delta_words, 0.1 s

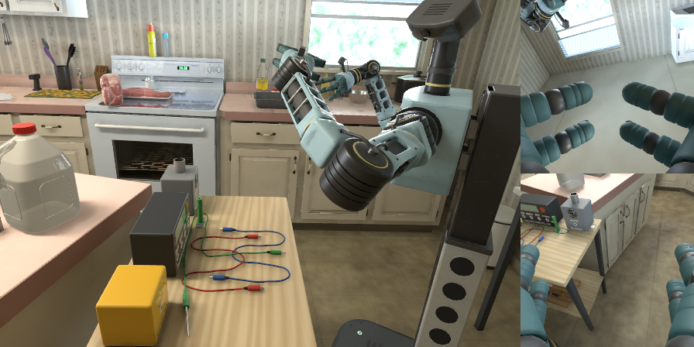R 246 224 1369, -88 36 -32, -33 4 94, 112, tips 19 -66 131, 19 66 131, -19 66 131, -19 -66 131. L 112 81 1004, 18 -9 98, -95 -29 15, 20, tips 19 18 109, 19 -18 109, -19 -18 109, -19 18 109. Base. Camera 567, 1 39 92, 100 -4 0

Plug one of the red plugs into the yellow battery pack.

R right 0 L left 120 down 26 near 28 tipaway 7 ccw 16 tipright 66 open 1t500500500i500500500m500500500r500500500 B500500500
